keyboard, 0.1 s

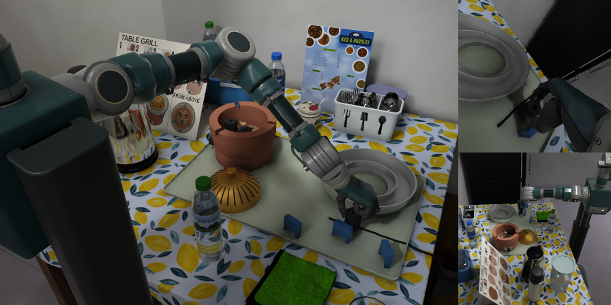R 291 778 745, 0 100 -1, 100 0 -8, 31, tips 15 24 124, 24 70 125, 6 70 125, -10 40 63, -21 40 57. Base. Camera 845, -3 60 80, 100 4 0

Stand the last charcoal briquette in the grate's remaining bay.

> a8 r12 w12 q5 x15 ring 0 0 -1 little -1 1 0
